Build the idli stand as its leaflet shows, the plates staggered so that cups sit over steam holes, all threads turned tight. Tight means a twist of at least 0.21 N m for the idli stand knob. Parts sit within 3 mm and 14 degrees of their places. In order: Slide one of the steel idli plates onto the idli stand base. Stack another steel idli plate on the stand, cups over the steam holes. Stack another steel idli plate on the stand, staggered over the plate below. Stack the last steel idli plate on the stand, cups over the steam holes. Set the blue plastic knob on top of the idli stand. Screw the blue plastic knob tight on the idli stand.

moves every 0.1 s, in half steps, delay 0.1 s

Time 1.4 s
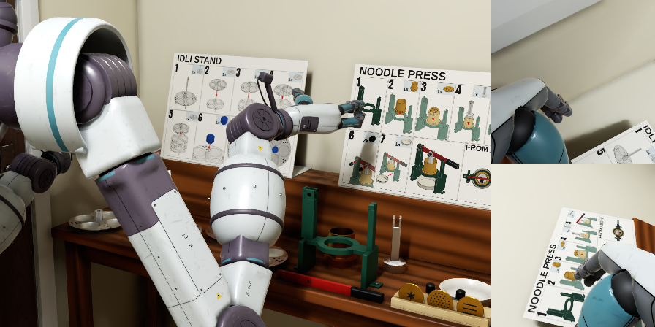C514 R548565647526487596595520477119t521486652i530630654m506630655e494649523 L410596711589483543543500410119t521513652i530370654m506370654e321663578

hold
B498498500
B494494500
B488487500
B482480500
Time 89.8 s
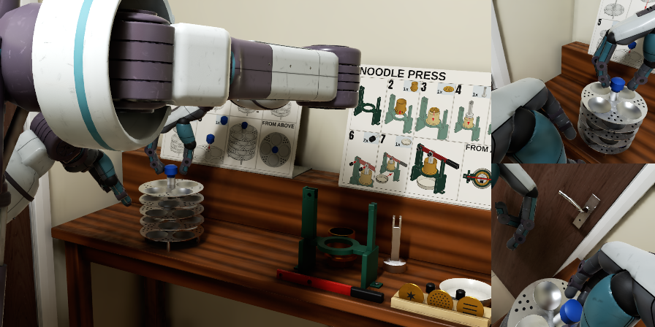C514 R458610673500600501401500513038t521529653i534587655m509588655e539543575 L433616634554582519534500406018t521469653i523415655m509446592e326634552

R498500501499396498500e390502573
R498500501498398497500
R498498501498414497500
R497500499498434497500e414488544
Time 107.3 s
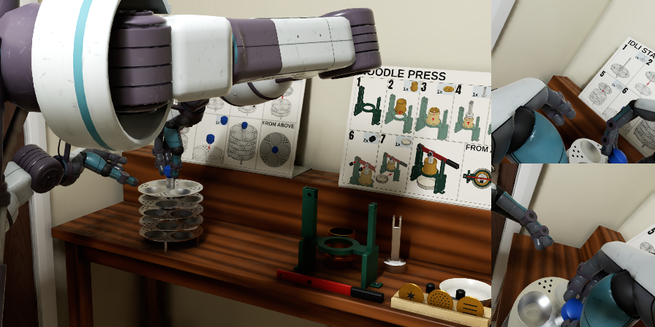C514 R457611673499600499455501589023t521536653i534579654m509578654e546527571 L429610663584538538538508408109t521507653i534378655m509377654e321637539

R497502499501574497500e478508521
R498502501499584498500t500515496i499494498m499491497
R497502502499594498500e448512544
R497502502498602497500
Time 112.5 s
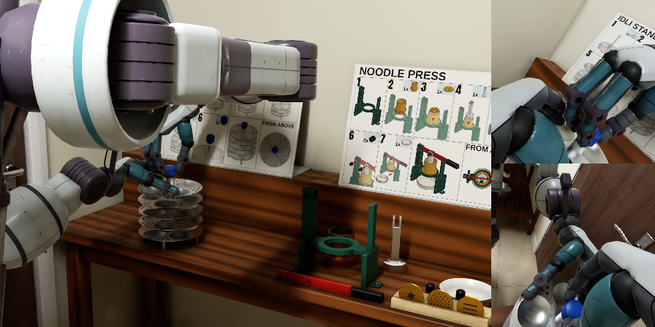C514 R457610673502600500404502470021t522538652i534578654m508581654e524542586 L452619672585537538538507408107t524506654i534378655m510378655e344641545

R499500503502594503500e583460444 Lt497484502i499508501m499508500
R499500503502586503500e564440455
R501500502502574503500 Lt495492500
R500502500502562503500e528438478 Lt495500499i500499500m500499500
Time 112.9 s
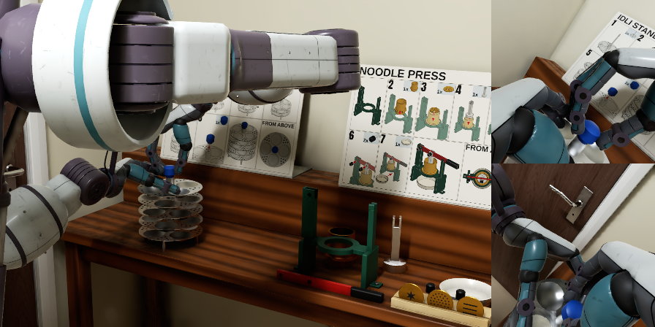C514 R456610674501600499407502537021t521538653i534578654m508581655e540534576 L452619671585537537537507408091t527497656i533386656m509385655e344641545

R500502500501556502500 Lt494504499i501496500m500497500
R500502500500554500500 Li501496499
R500502500500554500500 Lt494504499m499497500
R502502499500552500500e496460500 Lt495505499
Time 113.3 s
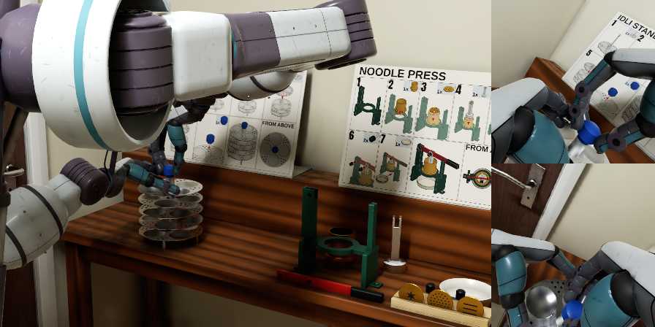C514 R456610674500600499430500571021t520538652i534578654m508581655e544521573 L452619672585537538538508408095t527499655i534383656m510383655e344641545

R502502499499550498500e502502496 Li500498500m500497500
R500502500499552498500e507538496 Lt495505499
R500502500501558497500e508566497
R498502501501574497500e499598503 Lt495505498
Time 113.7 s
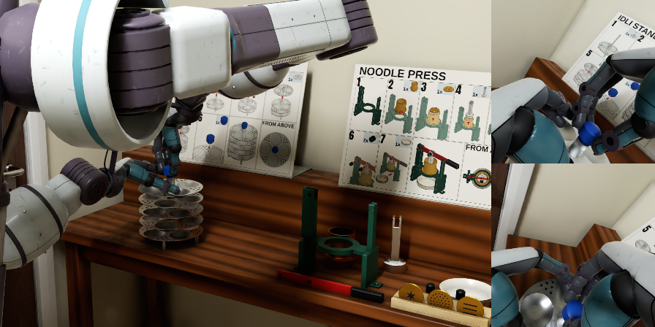C514 R456610674499600499459501591021t518538652i533578654m508581655e544519573 L452619672585537538538508408099t527501655i534381655m510382655e344641545

R499502503501588497500t507525492m500484493e482590516
R499502503501590497500 L500506500
R499502503501584497500
R499502503498566497500e452508537
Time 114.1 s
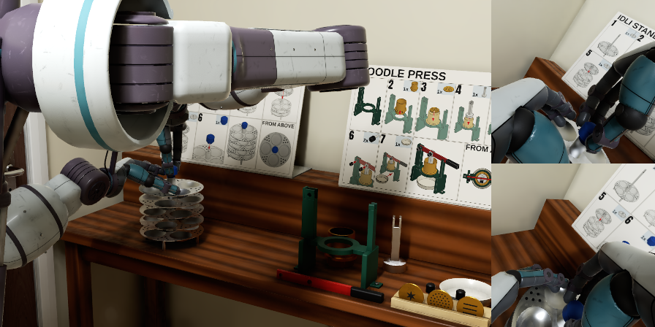C514 R456610674498600500514500599021t517538652i534577654m509581655e541535575 L452619672585537538537508408100t527502654i534380655m510381655e344641545

R500502500498548497500t511525492 Li500498499m499497499
R502502499498528497500
Li500498500
Rt513525492m499482493
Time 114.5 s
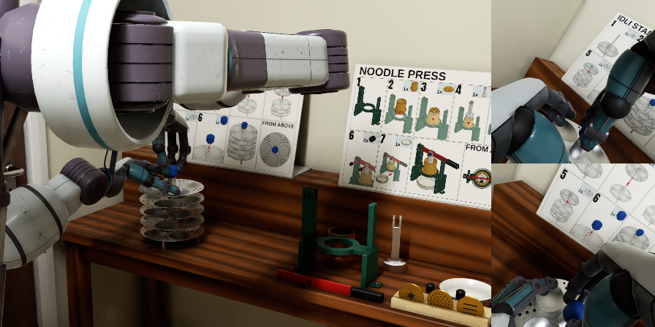C514 R456610674499600501547500588021t515538652i534576653m509582655e535537580 L452619672585537537537508408103t526503654i534379654m510380655e344641545

R500502500
R500502500499504498500t514525492
R500502500499514498500 L500508500
R498502501500526500500 L500510500
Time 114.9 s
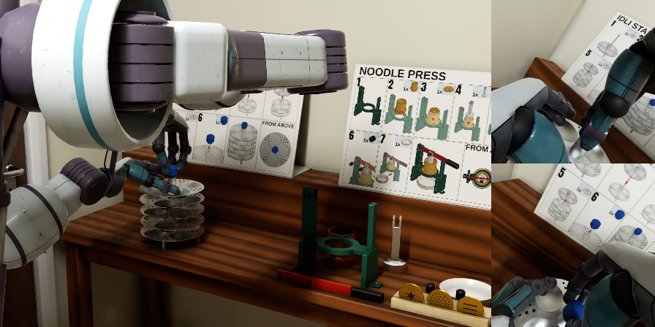C514 R456610674500600500548500588021t516538652i534577653m509582655e534537581 L452619672585537537537508408103t526503654i534378655m511380654e343641545

R498502501498534501500t515526491
R498502501498532501500e472502520 L498510501
R498502501499522498500
hold
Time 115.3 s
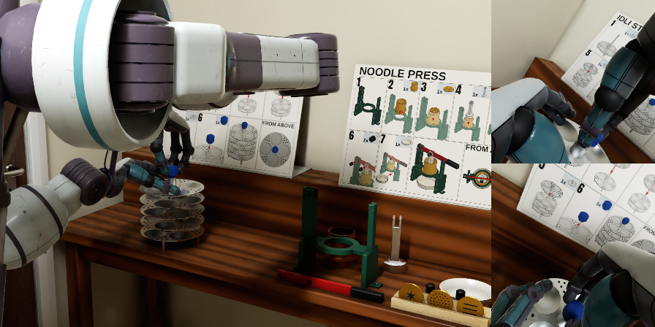C514 R456610674499600500563500577021t516538652i534577653m510582655e530538583 L452619672585537537537508408104t527503654i534378655m511380654e343641545

Rt516526491
hold
Rt513519495i498493498m499486495
R498500501498500501500t504507498i499497499m499495498 L499506503t494503500i500499500m498498501
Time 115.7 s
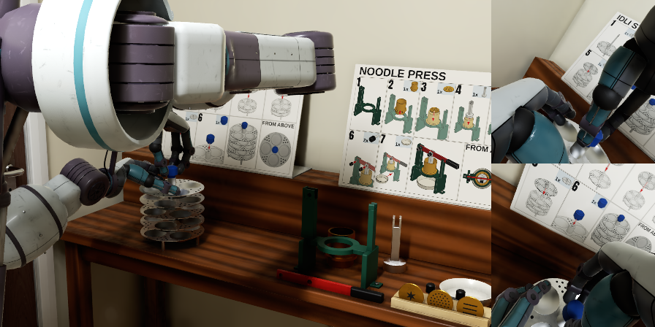C514 R456610674500600501566500575021t517538652i534577654m510582655e529537584 L452619672585537537537508407104t527503654i534378655m511380654e343641545

R498500501498498501500t499500500i500500499m500501500 L499504503t494505499i500497500m498496500
R498498501500496500500t499499500i500501500 L498502501t494507499i500496500m498494500
R500498500500496500500 L497496499
R500496500t501499500i500501500m501500500 L490480495t494508498m498493500
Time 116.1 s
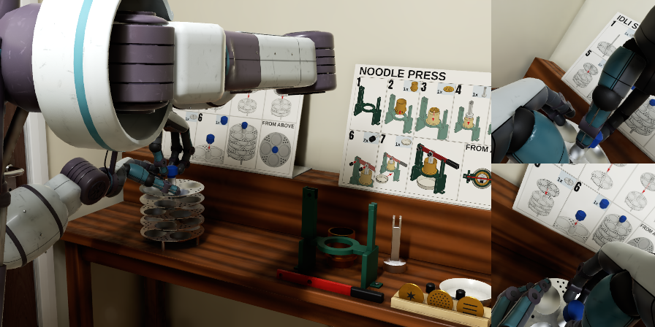C514 R456610674500600500564500576024t516536652i534578653m509584655e529537584 L452619672585537538537508408107t526504655i534374655m511379655e344641545

R500488500500498500500t501498500i500503500m500503500 L475466490t494508498m498494500e473492505
R500462500t502493500i500508501m500507500 L449466478t498503499m499497500e445490494
R505438492501500502500t504488500i500511501m499509499 L423478468t500499500m500501500e421488476
R519432462504500507500t504491500m499505499 L412488461t501498501e411486463
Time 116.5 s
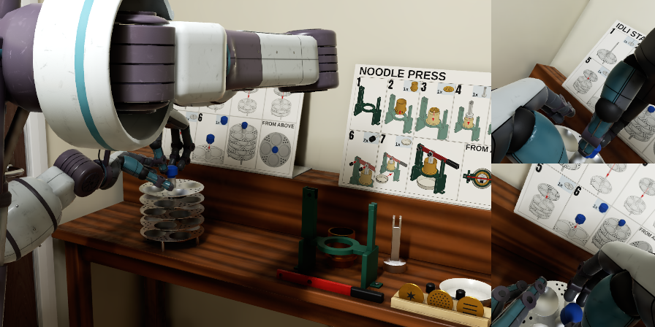C514 R456606674500600501563500578031t517533653i534582654m510587655e530535583 L447613670584538538538508408119t520512652i534374655m509372655e339640545

R538436432510500513500 L415486461e413482462
R556450409512500516500m500499500 L432488467e426482468
R560466404512500519500t501500501 L453496473
R551474416511500517500 L475498487
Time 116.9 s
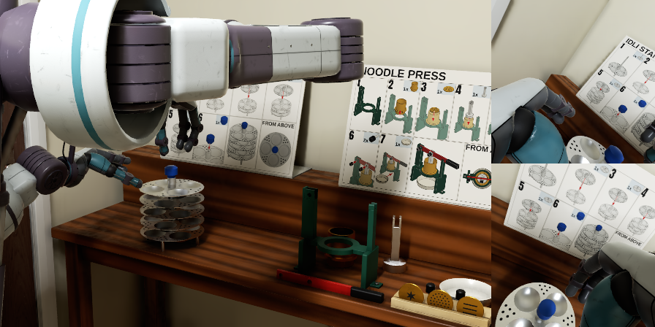C514 R462594663493600507563499577046t521524653i534590655m509592654e544531573 L430611662584538538538508408116t521510653i534374655m509373655e322637538

R538484436508500514500
R518492465 L498502504
hold
R498502501
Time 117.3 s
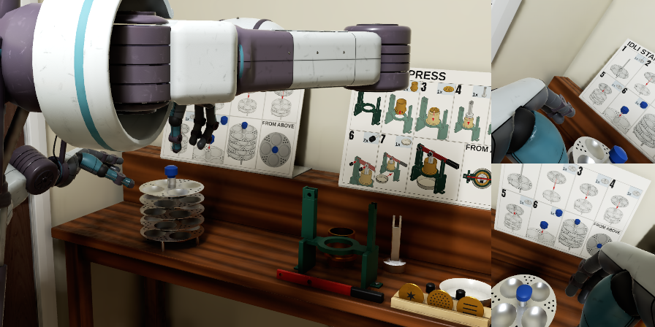C514 R470589650484598514563499577046t521525653i534591655m509591654e558532558 L427610660585538538538508408116t521510653i534374655m509373655e318636536

hold
hold
hold
R503500498
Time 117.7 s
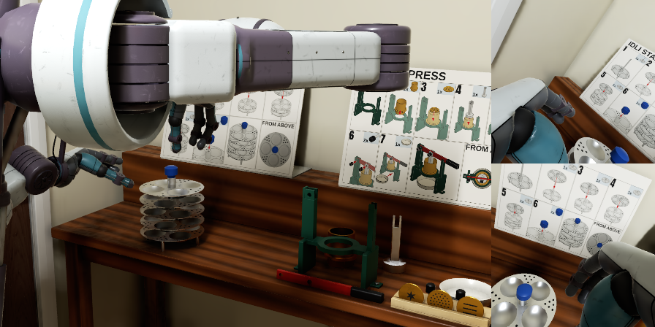C514 R470589650484598513563500578046t521525653i534591655m509591654e558532558 L427610661585538538538508408116t521510653i534374655m509373655e318636536

L502502499
hold
hold
hold
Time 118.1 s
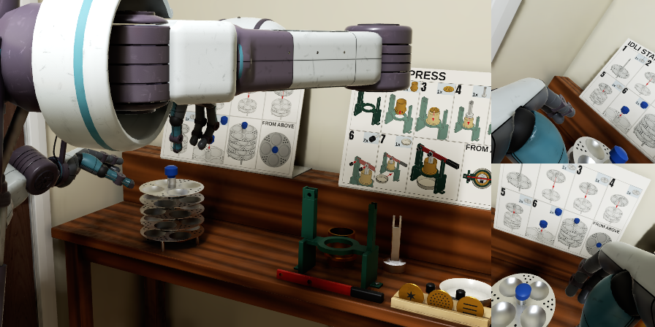C514 R470589649484598513563500578046t521525653i534591655m509591654e558532558 L427610661585538538538508408116t521510653i534374655m509373655e319636536

hold
hold
hold
hold
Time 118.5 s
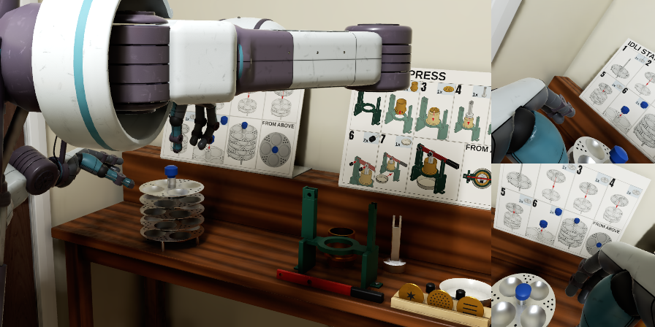C514 R470589649484598513563500578046t521525653i534591655m509591654e558532558 L427610661585538538538508408116t521510653i534374655m509373655e319636536

hold
hold
hold
hold
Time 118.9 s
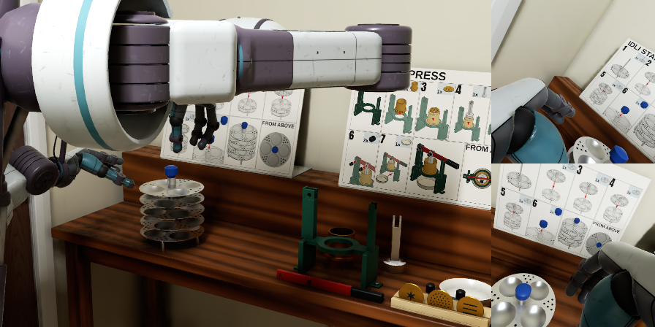C514 R470589649484598513563500578046t521525653i534591655m509591654e558532558 L427610661585538538538508408116t521510653i534374655m509373655e319636536

done
